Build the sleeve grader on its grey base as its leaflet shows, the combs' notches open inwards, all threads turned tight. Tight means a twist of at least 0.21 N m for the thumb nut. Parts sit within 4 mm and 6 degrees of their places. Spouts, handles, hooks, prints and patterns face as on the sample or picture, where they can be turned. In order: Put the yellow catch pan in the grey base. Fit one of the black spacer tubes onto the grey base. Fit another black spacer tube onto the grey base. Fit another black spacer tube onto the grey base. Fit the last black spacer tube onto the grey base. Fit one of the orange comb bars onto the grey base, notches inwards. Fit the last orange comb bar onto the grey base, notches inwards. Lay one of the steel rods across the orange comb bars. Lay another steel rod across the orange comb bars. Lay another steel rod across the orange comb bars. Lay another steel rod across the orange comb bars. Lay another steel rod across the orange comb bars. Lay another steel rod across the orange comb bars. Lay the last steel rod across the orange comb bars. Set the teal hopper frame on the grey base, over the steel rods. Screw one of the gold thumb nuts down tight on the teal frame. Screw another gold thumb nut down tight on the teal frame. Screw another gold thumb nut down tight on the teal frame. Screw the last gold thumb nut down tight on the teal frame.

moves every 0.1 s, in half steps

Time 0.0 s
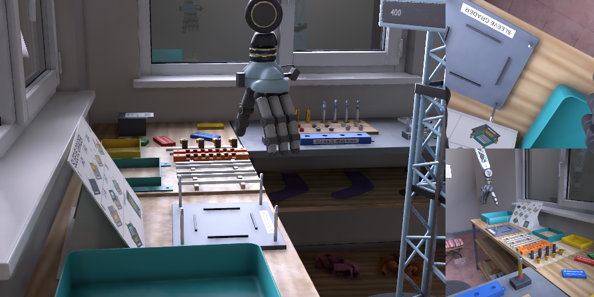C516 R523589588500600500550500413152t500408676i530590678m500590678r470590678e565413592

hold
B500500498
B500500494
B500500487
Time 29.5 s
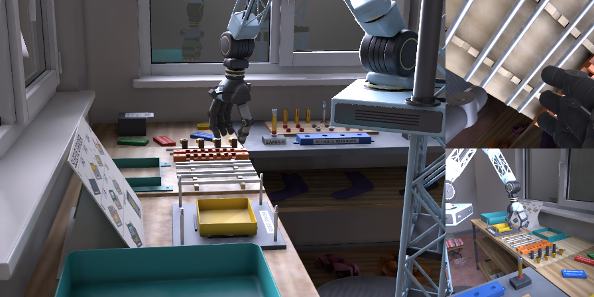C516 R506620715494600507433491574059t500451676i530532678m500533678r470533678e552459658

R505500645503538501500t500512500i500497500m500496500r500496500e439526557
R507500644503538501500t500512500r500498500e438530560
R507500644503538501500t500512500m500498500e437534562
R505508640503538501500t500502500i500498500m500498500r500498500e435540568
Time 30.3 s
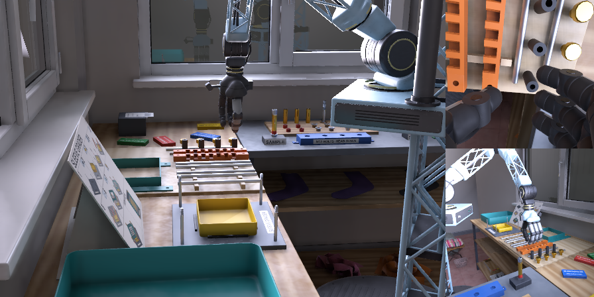C516 R509627773498599510480489597035t500468676i530527678m500527678r470527678e526477685

R501550530t500502500i500501500m500501500r500501500e469536534
R500530506t500502500i500501500m500501500r500501500e486518514
Rt500500501e497504503
hold
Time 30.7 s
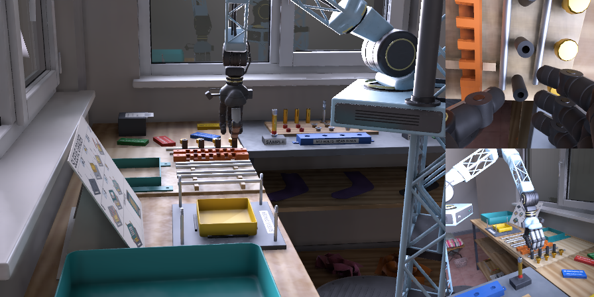C516 R509634777498599511483489598033t500471676i530527678m500527678r470526678e521482690

hold
R505516502500502500500
R509532507
R510540509
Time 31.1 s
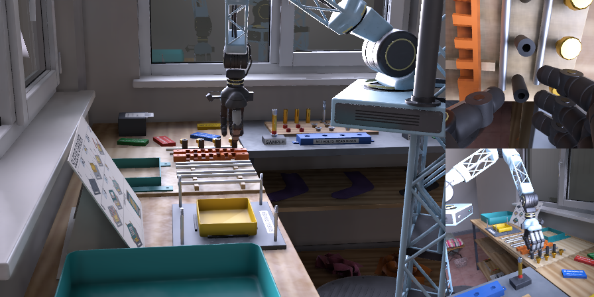C516 R510637777498599511484488598033t500470676i530527678m500527678r470526678e520483692

R505536507
R503524503
hold
hold
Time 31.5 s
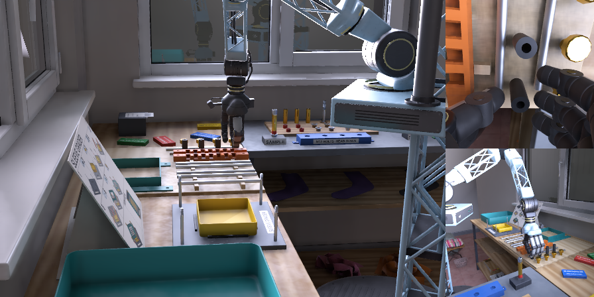C516 R510643778498599511484489598033t500470676i530527678m500527678r470526678e518486696

hold
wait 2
Rt500502500i500499500m500499500r500499500
Rt500506500i500496500m500496500r500495500
Rt500509500i500492500m500492500r500492500
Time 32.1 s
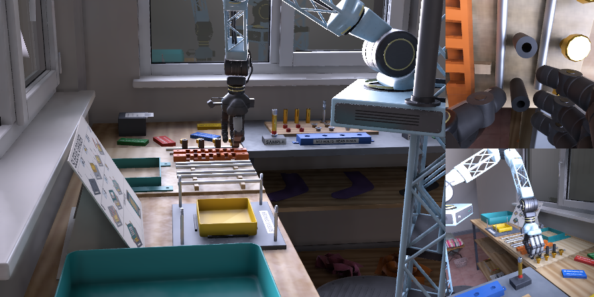C516 R510642778498599511484489598028t500473676i530525678m500525678r470524678e519486696

Ri500490500m500490500r500490500
Ri500496500m500496500r500495500
Rt500505500i500496500m500495500r500496500
Rt500503499i500501500m500499500r500500499
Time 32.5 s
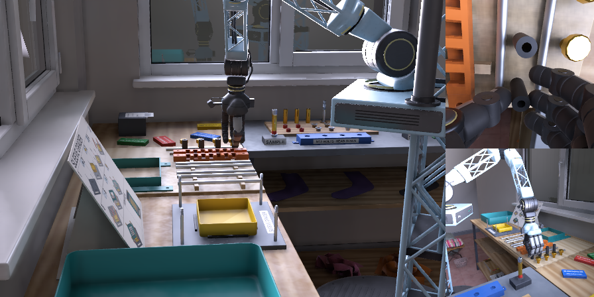C516 R510642778498599511484489598018t500479676i530519678m500519678r470517678e519486696

Rt500507497i500498499m500496498r500498499
Rt500510496i500496499m500494498r500496499
Rt500510496m500492497r500496499
Ri500496499m500491497r500496499
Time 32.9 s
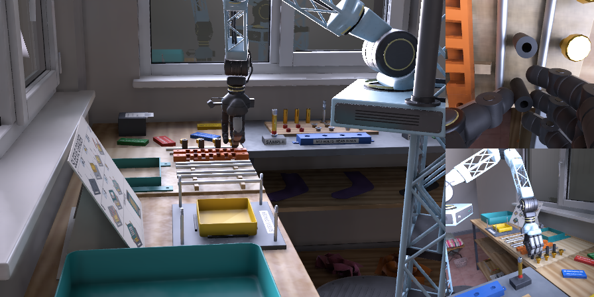C516 R510642778498599511484489598015t500482675i530515677m500521678r470513677e519486696

Ri500497499m500489497
Rt500508497
hold
Rr500499500
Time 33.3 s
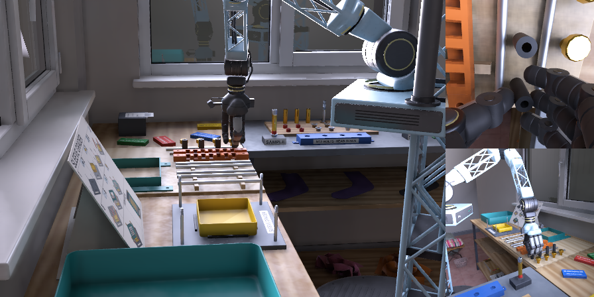C516 R510642778498599511484489598015t500482675i530513676m500521679r470512676e518486696

hold
R500496500
R500482500
R500464500
R500446500e521470472
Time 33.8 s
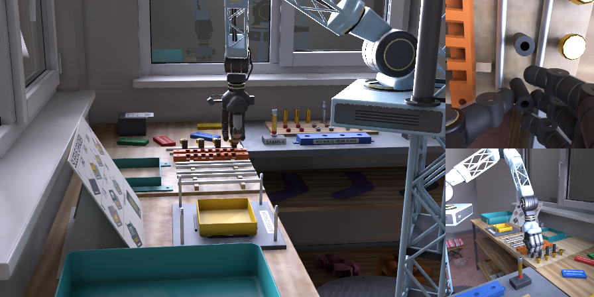C516 R510639778498599511484489598015t500483675i530513676m500521679r470511676e520483695

R499436492m500488496e527466461
R494440464e532464442
R489452431e536466425
R483468399e537472405
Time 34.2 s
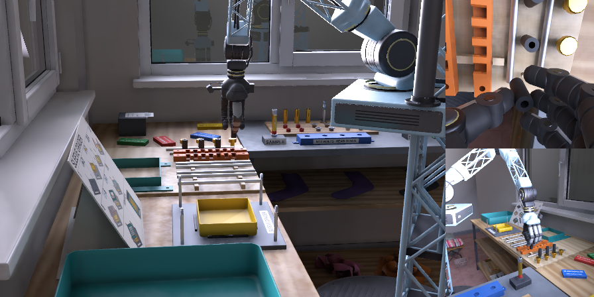C516 R510628774498599511484488598015t500483675i530513676m500521679r470511676e527476684

R479480379500502500500e540480395
R479488368e544486391
R478492366e554474415
R479494364500502500500e566452450
